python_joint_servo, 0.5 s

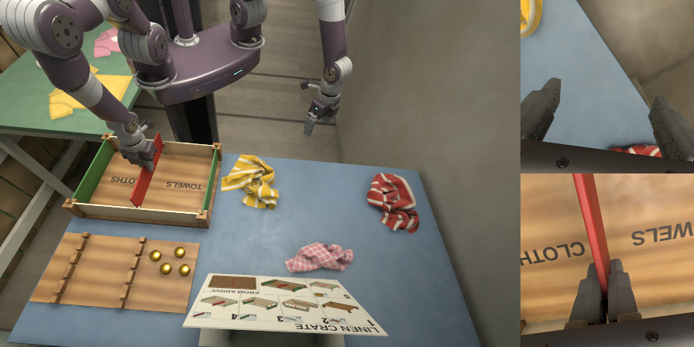R joints 58 27 51 119 1 -17 -13, 162 -350 918, 0 0 -100, 71 71 -1, 10. L joints 1 28 31 91 0 30 -1, 454 196 1022, 0 0 -100, 0 100 0, 94. Torso joints 845. Base. Camera 767 -408 1644, -38 40 -83, 66 75 6
right.servo_j([1.004, 0.468, 0.884, 2.082, 0.014, -0.296, -0.230])
right.gripper.move(0.010)
left.servo_j([0.019, 0.481, 0.540, 1.593, -0.002, 0.528, -0.018])
left.gripper.move(0.094)
torso.move(0.845)
base.move(0.000, 0.000, 0.000)

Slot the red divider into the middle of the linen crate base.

right.servo_j([1.004, 0.511, 0.904, 2.044, 0.012, -0.321, -0.229])
right.gripper.move(0.000)
left.servo_j([0.019, 0.481, 0.540, 1.594, -0.002, 0.527, -0.018])
